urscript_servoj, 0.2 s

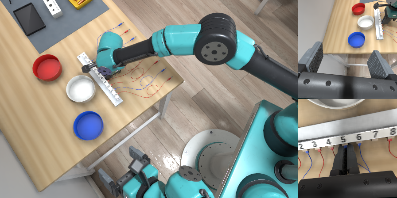R joints -16 67 64 -10 46 134, 790 -11 21, 9 24 -97, 93 -37 0, 5. L joints -7 3 136 20 -24 116, 517 275 305, 90 -13 -42, -33 -85 -42, 94. Camera 448 234 927, 14 -25 -96, -87 -49 0
servoj([-0.2775, 1.1737, 1.1100, -0.1768, 0.8025, 2.3326]) # right
rq_move(242) # right
servoj([-0.1287, 0.0565, 2.3722, 0.3407, -0.4154, 2.0208]) # left
rq_move(0) # left

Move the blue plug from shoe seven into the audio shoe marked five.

servoj([-0.2777, 1.1756, 1.1056, -0.1766, 0.8044, 2.3326]) # right
rq_move(201) # right
